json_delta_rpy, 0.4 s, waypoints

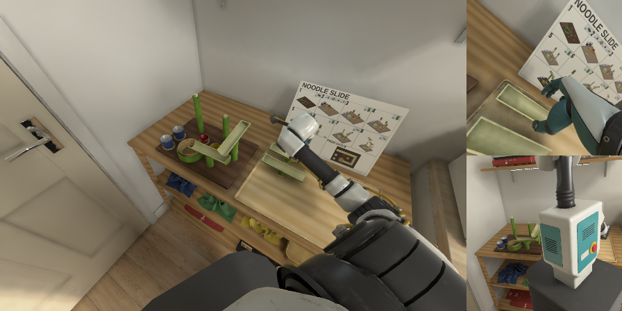R 420 -535 896, 0 0 -100, 49 -87 0, 60, tips 15 9 124, 23 84 126, 6 85 125, -10 40 66, -22 39 60. Base. Head -29 47. Camera 77 -44 1451, 57 -32 -75, -48 -88 1

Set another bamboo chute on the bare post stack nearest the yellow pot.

{"arm": {"position": {"x": 0.7, "y": -0.3, "z": -9.3}, "rotation": {"roll": 0.0, "pitch": 0.0, "yaw": 0.1}, "grip": 0.57, "thumb": {"thumb_x": 0.0, "thumb_y": 5.0, "thumb_z": 0.0}, "index": {"index_x": 0.0, "index_y": -3.0, "index_z": -1.0}, "middle": {"middle_x": 0.0, "middle_y": -5.0, "middle_z": 0.0}, "ring": {"ring_x": 0.0, "ring_y": 0.1, "ring_z": -0.1}, "little": {"little_x": 0.3, "little_y": 0.1, "little_z": -0.8}}}
